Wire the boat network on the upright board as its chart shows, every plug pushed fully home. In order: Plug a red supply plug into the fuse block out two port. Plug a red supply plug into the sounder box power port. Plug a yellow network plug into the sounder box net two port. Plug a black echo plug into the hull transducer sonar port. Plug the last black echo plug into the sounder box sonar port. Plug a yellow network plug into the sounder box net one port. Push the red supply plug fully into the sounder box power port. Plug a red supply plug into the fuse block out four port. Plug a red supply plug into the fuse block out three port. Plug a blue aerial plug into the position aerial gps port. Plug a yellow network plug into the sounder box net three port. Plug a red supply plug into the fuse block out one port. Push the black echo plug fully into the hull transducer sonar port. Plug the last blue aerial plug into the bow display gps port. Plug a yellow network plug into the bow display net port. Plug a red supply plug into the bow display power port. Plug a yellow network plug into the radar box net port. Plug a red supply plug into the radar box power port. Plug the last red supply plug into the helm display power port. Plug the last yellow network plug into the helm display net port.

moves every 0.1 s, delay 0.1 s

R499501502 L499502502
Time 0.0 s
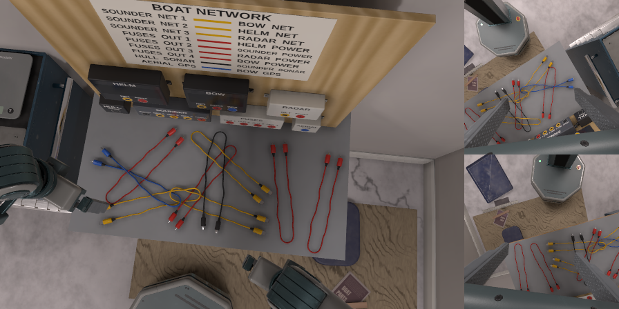C578 R525722227500600500413500550128e585669175 L416712272499600500414499550128e337638242

B502499505
R500501502 B509496517
B518493533
B526490548
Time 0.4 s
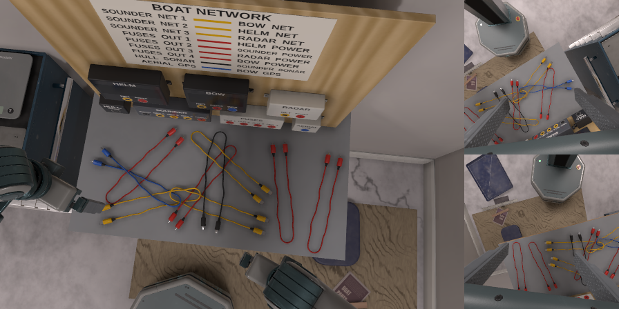C578 R523721230500600501412500547128e586669178 L413712272499600501412499547128e336638241

B532488560
B538487571
R507506506 B540487575
B538486571
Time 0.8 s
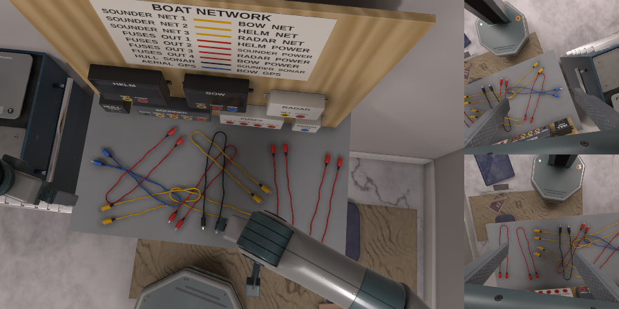C578 R512721256501600501404500528128e586671220 L394713274500600500404499528128e331635231

B534487564
B528488554
B520492541
B511495525
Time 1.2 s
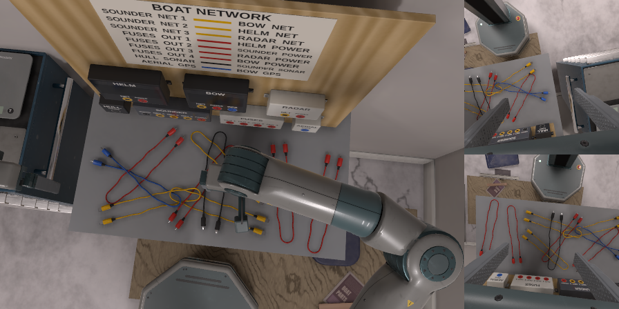C578 R504723276500600500401500514128e582671246 L385713276499600500401499514128e327635222

hold
hold
hold
hold
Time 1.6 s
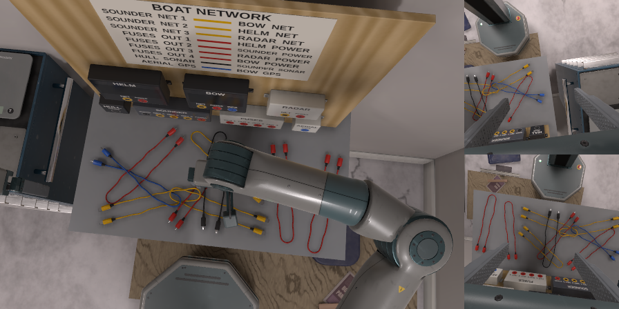C578 R500722277500600500401500511128e579671253 L381712274499600500401499511128e325636219

hold
hold
hold
hold
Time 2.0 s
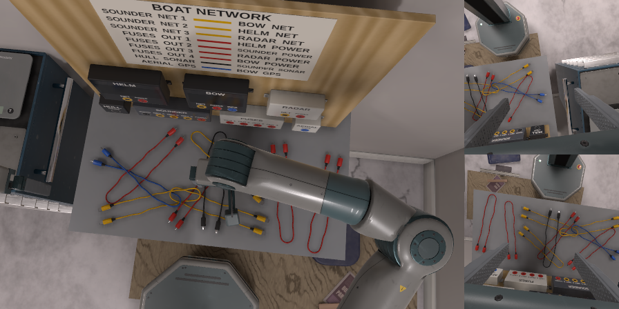C578 R500722278500600500401500511128e579671253 L382713275499600500401499511128e326636219

hold
hold
hold
R502502502 L502502502
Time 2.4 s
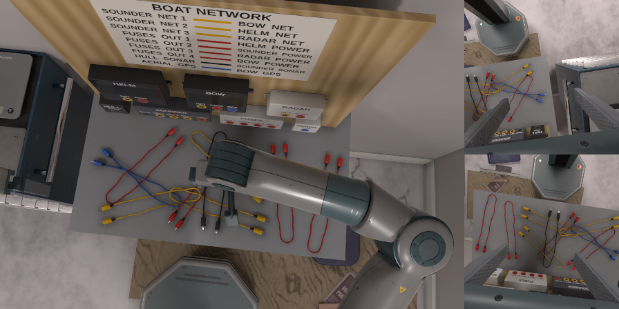C578 R500722277500600500401500511128e579671253 L382713275499600500401499511128e326636219

L501502503
L501502505501500500500
L500501508504500499500
L500502513506500499500
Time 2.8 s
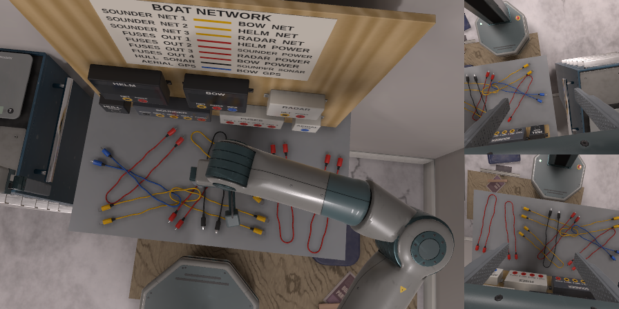C578 R500722277500600500401500511128e579671253 L382713275499600501401499511128e326636219

L499502518509500498500
L498502524511501497500e483508476
L498501529514501496500e481510474
L498500533516502496500e480512473
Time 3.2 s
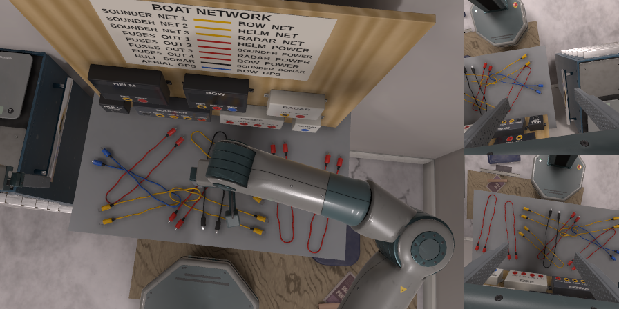C578 R500722277500600500401500511128e579671253 L381713281502599510401501512128e324637218

L498498537519502495500e478515472
L498495541521503495500e476518471
L499491544524503494500e475521470
L500487546526505494500e474524469
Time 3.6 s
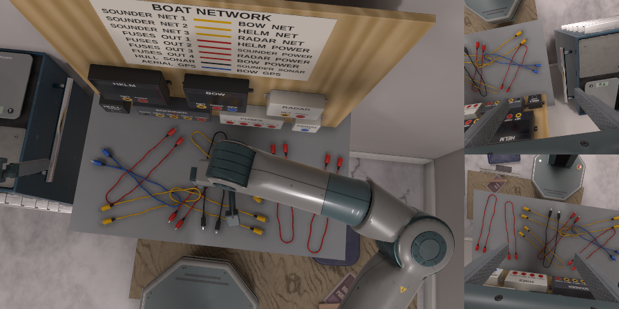C578 R500722277500600500401500511128e579671253 L380713292508595530401503515128e320640215

L502482547528506493500e473527468
L504477546530508493500e473530467
L507471544532510494500e472533467
L509465540533511494500e472537467
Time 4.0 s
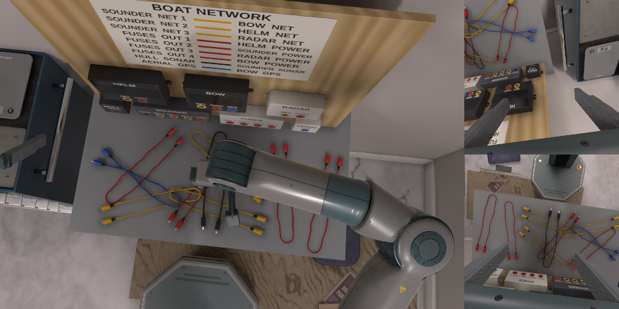C578 R500722277500600500401500511128e579671253 L380707306517580557403505523128e315645210

L511460536534513495500e472540468
L512457530535515496500e473544468
L513455525537517499500e473547469
L513455518538518502500e475550471
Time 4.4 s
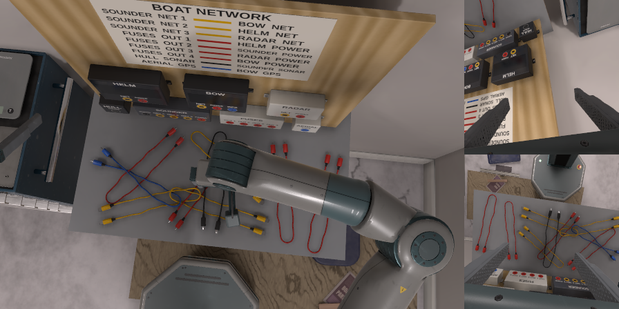C578 R500722277500600500401500511128e579671253 L383694317532554578408498538128e310653205

L514457512539519506500e476553473
L513460506539519510500e478554475
L512467502540519514500e480556478
L512474500540518519500
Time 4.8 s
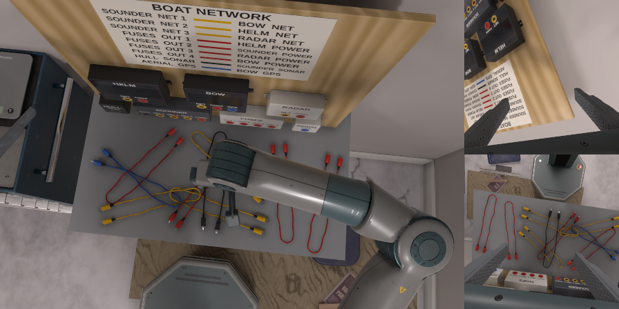C578 R500722277500600500401500511128e579671253 L386680320547521585419473552128e305664201

L514484498541517524500
L517494496541516528500
L521501494542516530500
L524506491543515532500e495534493
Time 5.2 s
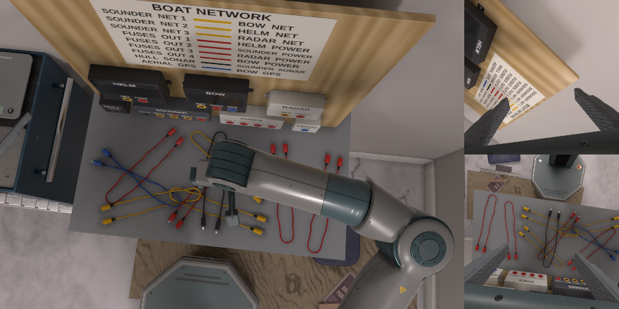C578 R500722277500600500401500511128e579671253 L389675316562498579442432544128e301679199

L528529487540517538500e498503492
L521553492536512531500e496540495
L536569489534516524500e502578506
L549575485533521524500e504585514
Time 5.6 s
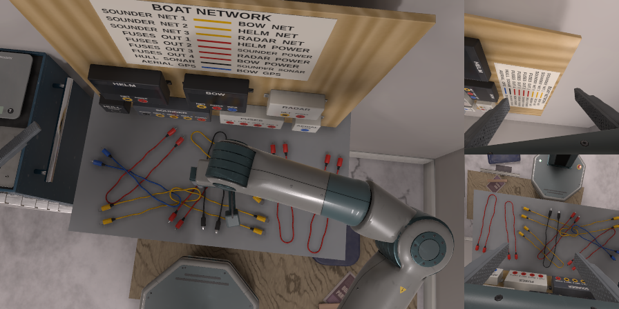C578 R501722277500600500401500511128e579671253 L393684308575493565478403514128e300686198

L568568481538527532500e510557530
L576545478549530539500e513530540
L572543473554531542500e512513537
L565552467555533542500e510503532
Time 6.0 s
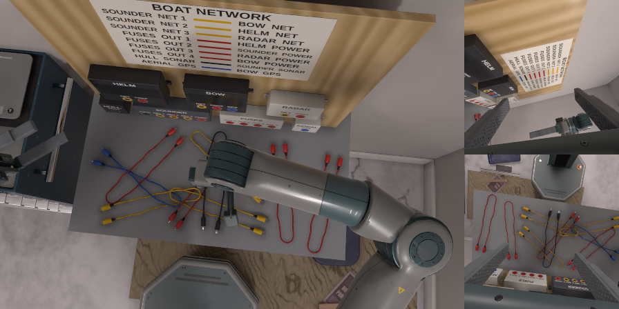C578 R500722277500600500401500511128e579671253 L406700303589494546502401483128e302710204

L554567466551533540500e510500529
L540576469543531536500e509498524
L526575476535528531500e507498518
L519572479531527529500e507497517
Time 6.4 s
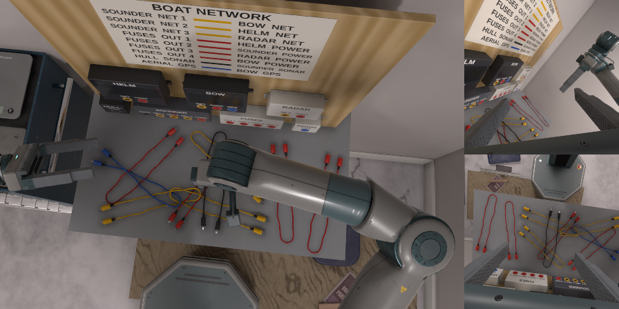C578 R500722277500600500401500511128e579671253 L423719292597517515523432431128e308715218

L513569483528527527500e507495517
L507566487526526526500e507492517
L502562490524526525500e506489516
L496557494522524524500e506488515
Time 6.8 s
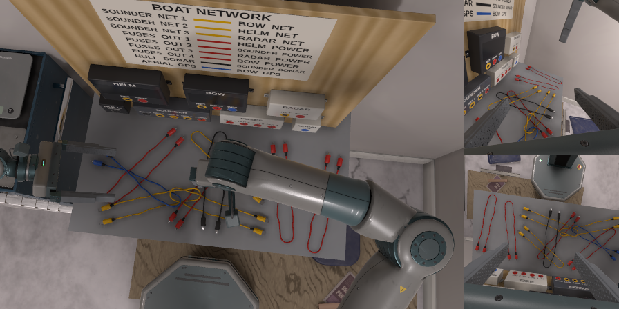C578 R500722277500600500401500511128e579671253 L427741286590543497514464408128e313716228

L492552496520523523500e505487513
L489546499517521521500e504489510
L487540502515520519500e504487510
L487534504513518517500e503487508
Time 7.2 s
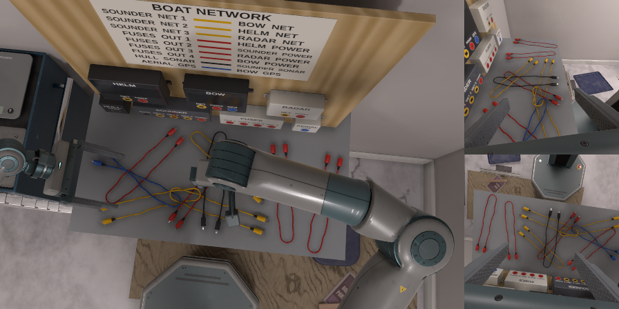C578 R500722277500600500401500511128e579671253 L425757284575565488496487401128e317715235

L487530505511516516500e501486506
L488524505510513513500
L489519506508511511500
L491514505506508509500
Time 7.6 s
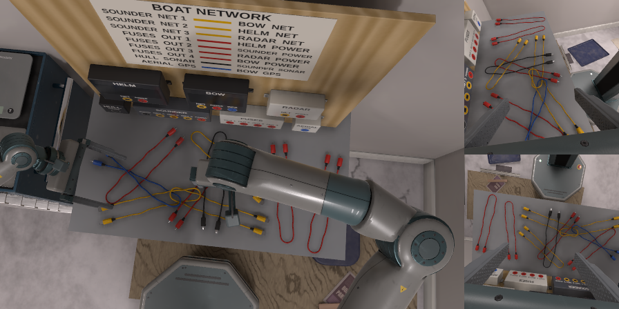C578 R500722277500600500401500511128e579671253 L421766285561578485479497402128e320713241

L494510504504506507500
L497507503
hold
hold
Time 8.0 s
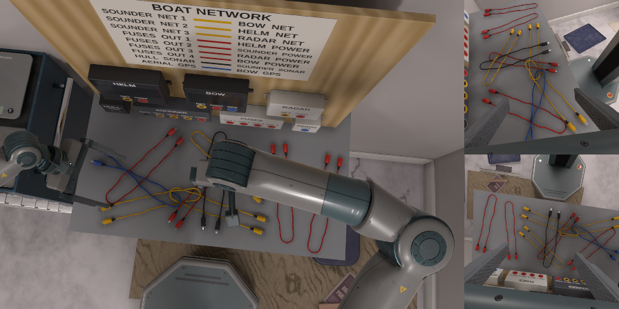C578 R500722277500600500401500511128e579671253 L418769286554583485473500404128e322712243

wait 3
L501502502
L501502503
hold
L501502503
hold
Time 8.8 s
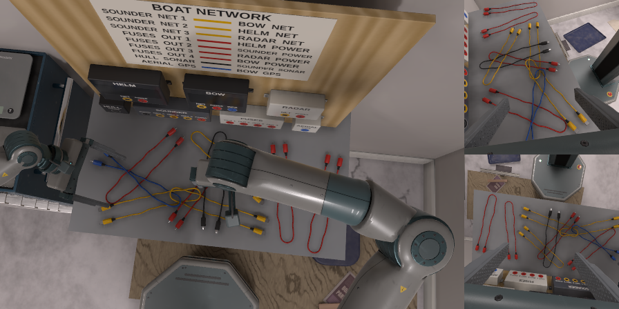C578 R500722277500600500401500511128e579671253 L418770286554583485473500404128e322712243

hold
R507504499498504500500 L508505499500504501500
R516507495496510501493 L516509496501509502491
R530513490493520502500 L531516490502517504500
R543518486490528503488 L545522486503525506493e531505532
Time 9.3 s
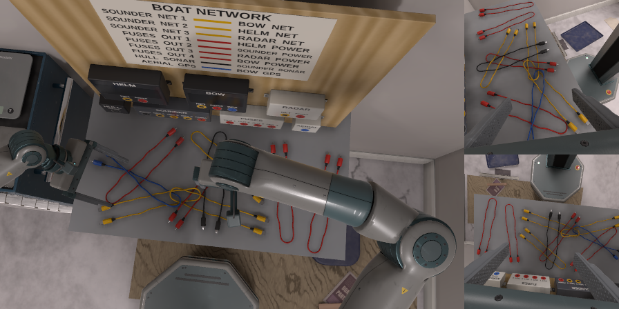C578 R503723276500600498401500517121e580672253 L421771285552584483468500405119e323713245

R552523484489535504500 L556526482503531506500e545508542
R556525484489539505494 L562529481503535506493e555510546
R557526486490542506500 L564530480503536504500e563513545
R555525489491542507494 L564531481502537503493
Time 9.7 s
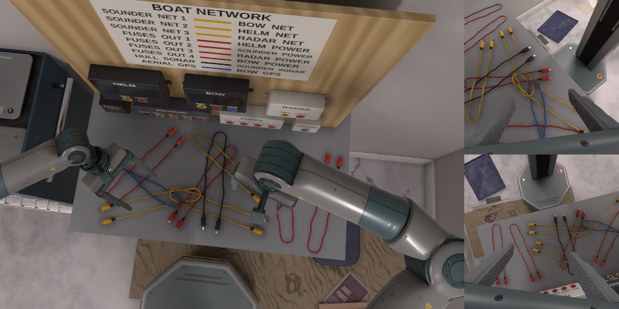C578 R519730271493599488415500552109e594677243 L438779279539587470438500421105e338717258

R553525493492543508500 L564530480500537501500
R552525497493542509494 L564530481498537499493
R550525501493542510500e547518432 L564530480496537498500
R548524505494541512494e543516429 L564530479493537497492
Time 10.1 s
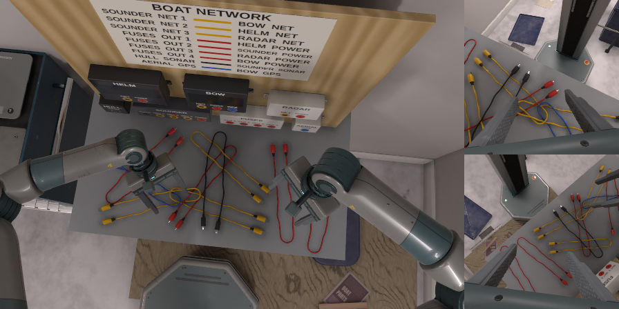C578 R536737268477596487448499586097e611685227 L459788273523587457412500453091e363724272

R545523509495541514500e539515427 L562529477490537497500
R543522513497540516495 L560529476487537497495
R540520517499539519500 L554527478485535498500
R538519522501538521495 L546524481484531500500
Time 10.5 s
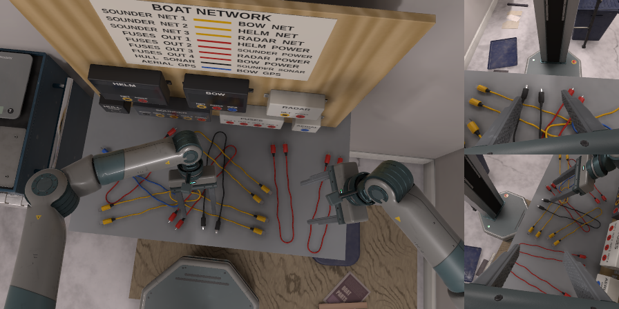C578 R550745270458591496491500600086e622691208 L478797265504581441400500493078e395731278

R537518527503536524500 L533518486487524501500
R536517531506535525497 L522512491491516501500
R535516533508532525500 L511508497496509500500
R533514532510529523500 L504505500499504500497
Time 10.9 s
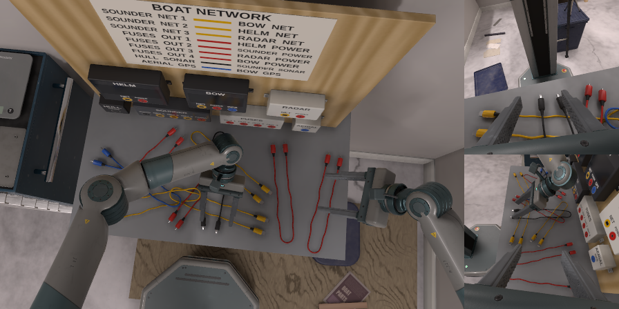C578 R562750278438576520531500595078e628697191 L489802260487571431402500519078e423736274

R527511527509522518500 L501504502500501500497
R520508520508516513500
R512505512
hold
